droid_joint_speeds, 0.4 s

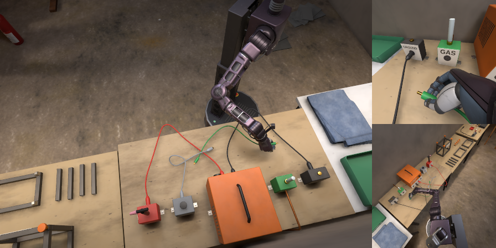R joints -20 55 23 94 73 -56 46, 411 -436 944, 23 62 -75, 72 -63 -30, 9, tips 14 27 105, 20 48 105, 6 49 105, -8 34 49, -18 33 44. Torso joints 763. Base. Camera 334 -1055 2123, -29 33 -90, 79 61 -3

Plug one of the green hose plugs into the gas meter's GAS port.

[0.24, 0.12, -0.23, -0.16, -0.15, -0.15, 1.02, 1.00, -0.003, -0.012, 0.007, 0.000, 0.007, 0.004, 0.001, 0.005, 0.003, 0.000, 0.000, 0.000, 0.000, 0.000, 0.000, 0.000, 0.000, 0.000, 0.000]
